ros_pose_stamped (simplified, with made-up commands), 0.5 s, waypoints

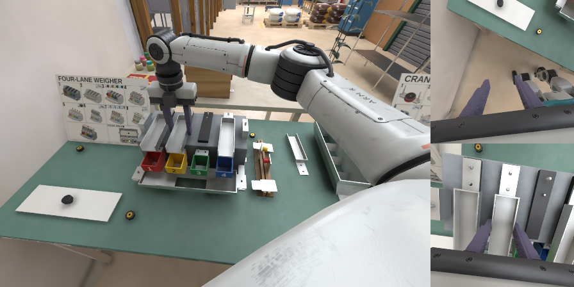R 577 -127 976, 0 -1 -100, -54 -84 0, 50. L 320 335 1091, 0 0 -100, 1 -100 0, 61. Base. Head -27 46. Camera 142 -37 1358, 61 -32 -72, -46 -89 0
right_pose: {position: {x: 0.5772, y: -0.1270, z: 0.9762}, orientation: {x: 0.959, y: -0.284, z: 0.001, w: 0.002}}
right_gripper: {position: 0.0498}
left_pose: {position: {x: 0.3200, y: 0.3351, z: 1.0910}, orientation: {x: 1.000, y: 0.004, z: -0.001, w: 0.002}}
left_gripper: {position: 0.0608}
base: {forward: 0.0000, left: 0.0000, turn_left: 0.000}
head: {pan: -0.475, tilt: 0.808}

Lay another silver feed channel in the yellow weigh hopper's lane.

right_gripper: {position: 0.0608}
left_pose: {position: {x: 0.3199, y: 0.3352, z: 1.0910}, orientation: {x: 1.000, y: 0.004, z: -0.001, w: 0.002}}
